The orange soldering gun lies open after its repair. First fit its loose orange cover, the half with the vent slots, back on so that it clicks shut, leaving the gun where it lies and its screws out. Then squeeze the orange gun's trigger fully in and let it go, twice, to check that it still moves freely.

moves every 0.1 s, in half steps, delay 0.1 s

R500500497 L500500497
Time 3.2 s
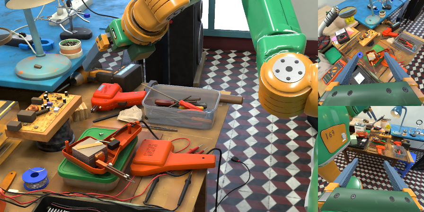C529 R621594435408538504505500600080e677600391 L475584442456565562584505555080e539544440

R500506497 L500506497
R500520497e500518500 L500518497e501520501
R500534497e500536503 L500534500e503536500
R500544500e499544501 L500544500e501544501
R500546500e499542499 L501546499e499542501
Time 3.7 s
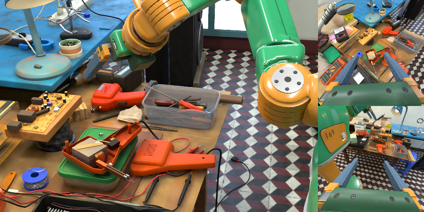C529 R621599435408538504505500600080e677604391 L475589442456565562584505555080e539548440

R500538497e500538500 L500538497e500540500
R500524497e501530504 L500524497e503532497
hold
hold
hold
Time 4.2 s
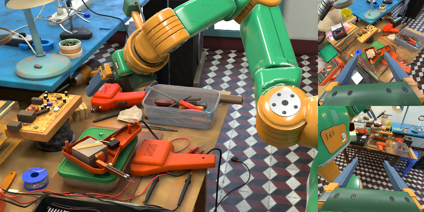C529 R621606435408538504504500600080e677613391 L475596442456565562584505555080e539556440

hold
hold
L506508503499510501488
L513516510496520501500
L517522514496528501500
L521526516494534500500e486482486
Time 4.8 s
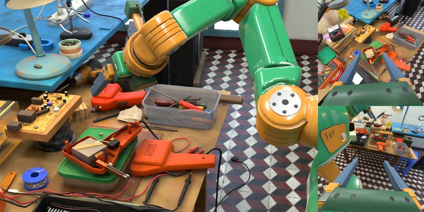C529 R621606435408538504505501600080e677613391 L476598444460566564587507548068e538556440

L524528516493538501500e485480484
L525528517493538501500e482494493
L524530516493538501500e482498493
L524530516493538501500e485490487
L524528516493536501500e485492490
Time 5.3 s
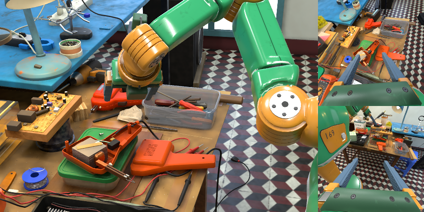C529 R621606435408538504505500600080e677613391 L482606449482570569598510515068e533554437

L522528515493536501500
L524528513493538501500
L524528513493538501500
L524528513493536501500
L521528513493536501500
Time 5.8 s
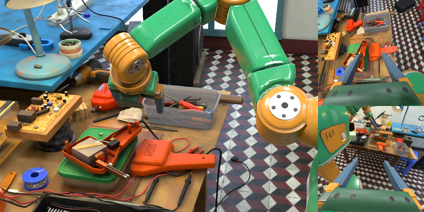C529 R621606435408538504505501600080e677613391 L488614454506574567597511479068e529554436

L522528512493536501500
L522528512494536503500
L522528512494538503500
L522528512493538501500
L521528510493536501500
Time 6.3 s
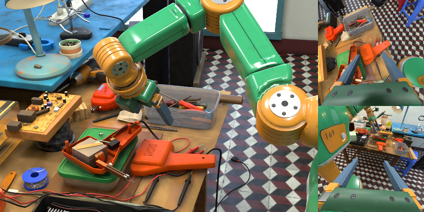C529 R621606435408538504505500600080e677613391 L494622458526579556584510446068e526559438

L520528512494536503500
L520528512494536503500
L521528510496536501500
L520528509494536500500
L518528510494536503500
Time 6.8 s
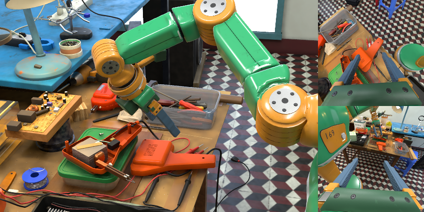C529 R621606435408538504505500600080e677613391 L500630462542582538559507420068e524565441

L518528510494536503500
L518528510494536503500
L517528509494536503500
L517528509494536503500
L517528509494536503500
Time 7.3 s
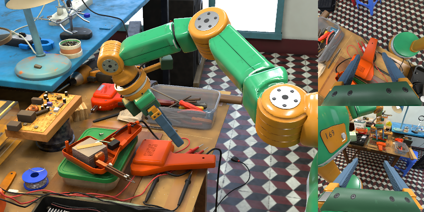C529 R621606435408538504505500600080e677613391 L505638465550585516528501404068e523573443

L515526510496536501500
L514522509496530501500
L508516506497520500500
L506508503500510500500
hold
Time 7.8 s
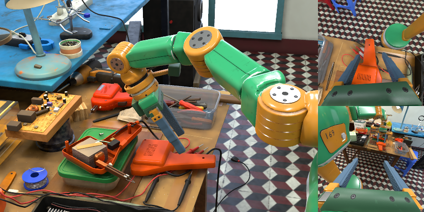C529 R621606435408538504505500600080e677613391 L509645468551586495498496400068e521582444

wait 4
L500498497
hold
hold
hold
L513520499
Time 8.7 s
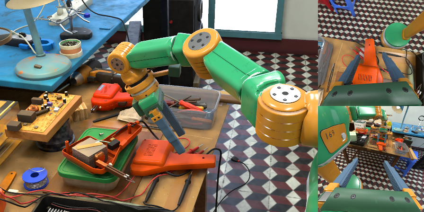C529 R621606435408538504504500600080e677613391 L509645468550586495497496400068e521582444

L524542499
L524548499
L518546496
L513536496501500501500
L509524497
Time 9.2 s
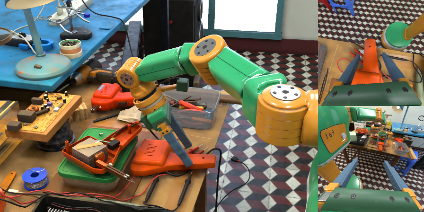C529 R621606435408538504505501600080e677613391 L514655468551586495497496400068e524586445

L506510497
hold
hold
L500500500500500500473
hold
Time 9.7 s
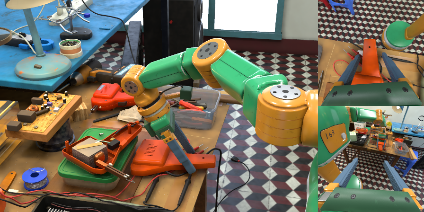C529 R621606435408538504505500600080e677613391 L515658468550586496497497400068e525588446

hold
hold
hold
hold
L514490495500500500490
L527480491
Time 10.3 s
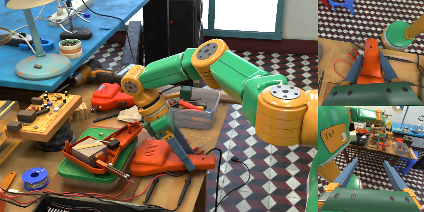C529 R621606435408538504504500600080e677613391 L515659468550586495497497400049e525588446

L526468492
L519456493
L509440494
L503424497
L494416500500494500500
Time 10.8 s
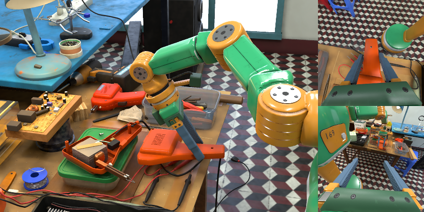C529 R621606435408538504504501600080e677613391 L519648467550587496497497400049e532579447

L489418503500486500500e490442481
L482440504500476500500e479448478
L473464507500468500500e479472484
L470482509500464503500e483486491
L469492511500464503500
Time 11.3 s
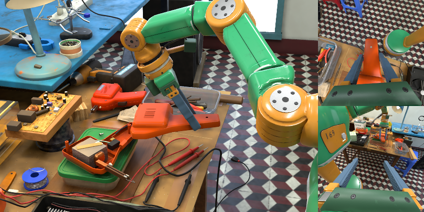C529 R621606435407538504504500600080e677613391 L515631468549587505515497401049e530566443

L467498509500464503500
L467500507501464504500
L467500507501464504500
L466500508501466504500
L464500509501466504500
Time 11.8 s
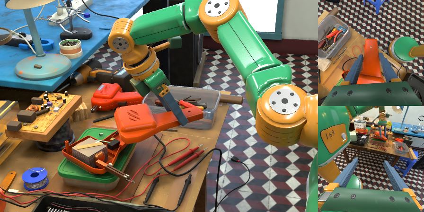C529 R621606435408538504504500600080e677613391 L506630471543588521547498412049e527564441

L463502508503464503500
L463504505501464501500
L463504505500464503500
L462504506500464506500
L463506505501466504500
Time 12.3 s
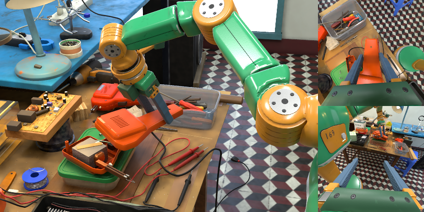C529 R621606435408538504504500600080e677613391 L496631473533588534574499432049e524564440

L470506504500472503500
L477504502500478503500
L486500500
L496498499501496501500
hold
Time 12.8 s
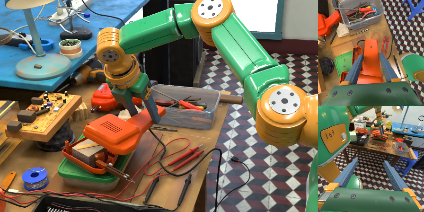C529 R621606435408538504505501600080e677613391 L488632475522589541587501451049e524565440

hold
L487498504
L469500511499498499500
L452506516500496497500
L445512520501496499500
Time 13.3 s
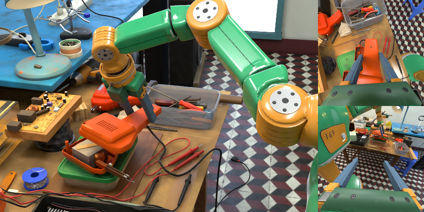C529 R621606435407538504505500600080e677613391 L485632476523589540587500452049e520567440

L452514519503496500500
L463514514
L481520507503496503500
L494528503
L501530499
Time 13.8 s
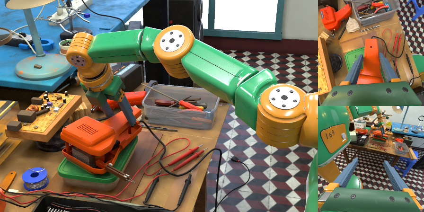C529 R621606435408538504505500600080e677613391 L474637480522588541589499454049e508577434

L500526497
L500518497
L501514496
L504512499
L504512501
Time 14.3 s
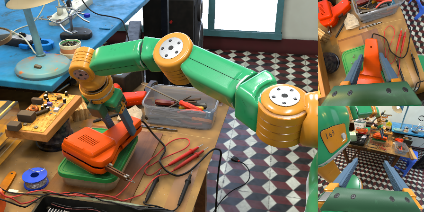C529 R621606435408538504505500600080e677613391 L474644480522588542589500454049e508581435

L503508500
L503506500500500497500
hold
hold
L501500499
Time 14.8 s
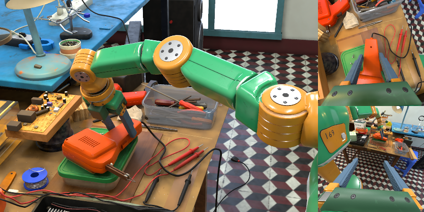C529 R621606435408538504504500600080e677613391 L474645480521589541589500454049e507582435

L501494499
L503490497
L501488496
hold
hold
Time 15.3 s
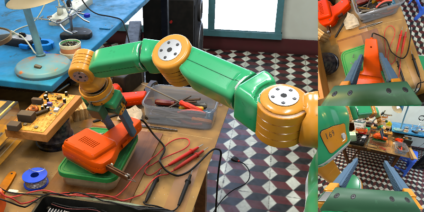C529 R621606435408538504505501600080e677613391 L474644480522588542589499454049e507581435

hold
L503494497
hold
L503496497
L501500496
L501504496
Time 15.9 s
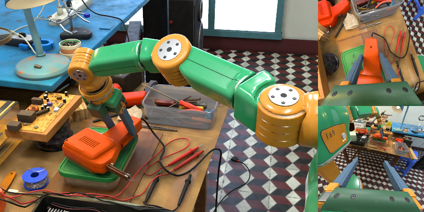C529 R621606435408538504504501600080e678613391 L474644480523588541589499454049e507581434

L500504497
hold
hold
hold
L501500496501500499523
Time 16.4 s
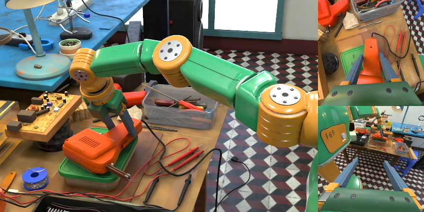C529 R621606435408538504505501600080e678613391 L475644480522589541589499454049e507582435

hold
L501498499
hold
L501498499
L501500496
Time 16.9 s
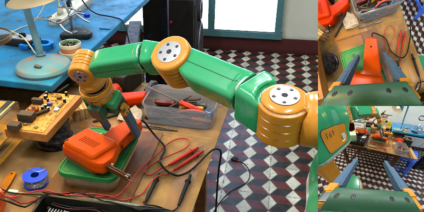C529 R621606435408538504504501600080e677613391 L474644480523588541589499454072e507582434

L499504490501504501500
L497506483501506501500
L495508477501508499500
L492510477501508499500
L492508483501508501500
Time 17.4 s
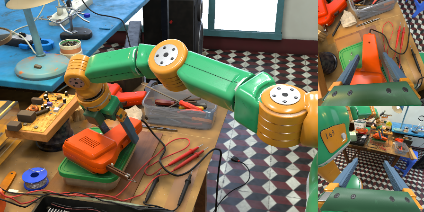C529 R621606435408538504505501600080e677613391 L473646476525588541586499450072e505583433

hold
hold
hold
hold
L500498497500500500480
hold
